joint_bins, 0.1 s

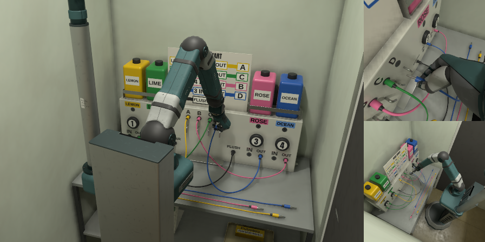R joints 2 41 106 8 90, 652 13 255, 37 59 -72, 23 -81 -54, 1, tips 16 36 124, 16 60 126, 7 45 63. Torso joints 820. Base. Camera -816 -519 1072, 80 39 -45, 45 -89 1

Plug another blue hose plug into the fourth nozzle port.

128 133 119 136 133 0 128 128 128 128 128 128 128 128 128 128 128 128 128
